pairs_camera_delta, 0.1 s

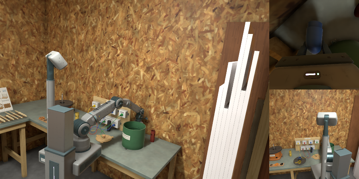R 27 436 1967, -12 97 19, 48 22 -85, 48. Base. Camera 892, 8 -97 -22

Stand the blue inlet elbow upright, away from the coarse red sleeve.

position x=+3 y=-42 z=-11 rotation rx=+0.0 ry=+0.0 rz=+0.0 grip=-3 | base forward=+0 left=+0 turn_left=+0.0
